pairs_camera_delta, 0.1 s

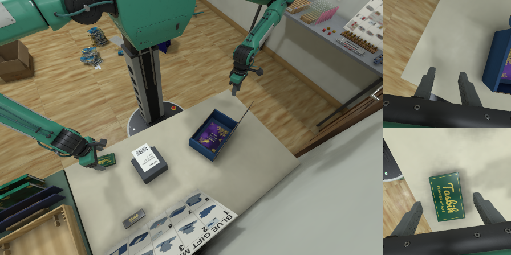R -405 139 773, 10 45 89, 34 82 -45, 87. L 239 -197 928, 5 60 80, -58 67 -46, 40. Base. Camera 1613, 9 -51 -86

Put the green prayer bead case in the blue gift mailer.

R: position x=+0 y=+11 z=+18 rotation rx=-0.1 ry=+0.0 rz=+0.0 grip=-1 | L: position x=+0 y=+0 z=+0 | base forward=+0 left=+0 turn_left=+0.0
